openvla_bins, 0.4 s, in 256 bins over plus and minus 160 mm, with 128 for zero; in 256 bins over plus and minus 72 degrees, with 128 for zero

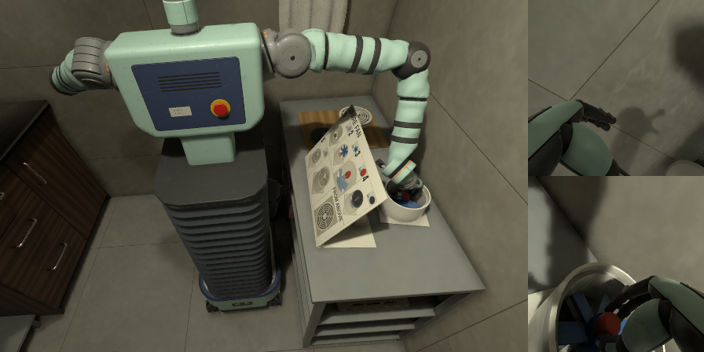R 486 68 924, 4 67 74, 97 -20 12, 23, tips 12 22 104, 21 58 105, 4 58 106. L -373 -391 1107, 4 67 74, 9 74 -67, 81, tips 13 10 103, 18 -89 104, 3 -89 105. Base. Camera 817, -4 -67 -74

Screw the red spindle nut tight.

129 127 128 125 84 78 112 128 122 128 127 132 128 128 132 127 128 128 128 128 128 128 255 128 128 128 128 128 128 128 128 128 128 128 128
